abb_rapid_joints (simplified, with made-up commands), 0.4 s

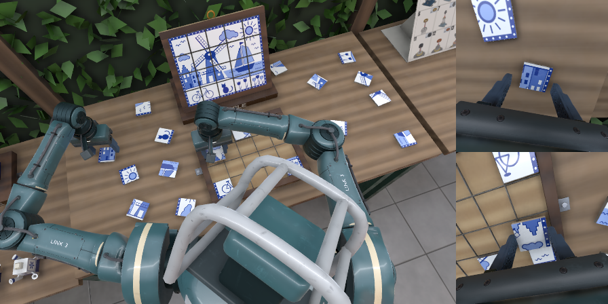R joints 89 -6 -82 79 88 -98 67, 399 118 47, -1 -1 -100, -31 95 -1, 54. L joints 93 84 -88 97 91 -94 20, 399 485 42, 1 -1 -100, -12 99 -1, 69. Torso joints 265. Base. Camera 4 25 864, 43 6 -90, 5 -100 -4
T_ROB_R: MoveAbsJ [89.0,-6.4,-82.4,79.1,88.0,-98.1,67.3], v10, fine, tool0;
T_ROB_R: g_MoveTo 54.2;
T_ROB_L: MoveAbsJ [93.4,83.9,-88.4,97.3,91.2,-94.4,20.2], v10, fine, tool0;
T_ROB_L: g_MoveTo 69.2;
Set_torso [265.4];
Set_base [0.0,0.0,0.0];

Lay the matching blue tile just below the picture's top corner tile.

T_ROB_R: MoveAbsJ [88.6,-7.7,-82.5,77.7,87.5,-97.5,65.8], v30, fine, tool0;
T_ROB_R: g_MoveTo 46.3;
T_ROB_L: MoveAbsJ [92.9,84.4,-88.5,96.4,91.1,-93.9,18.6], v20, fine, tool0;
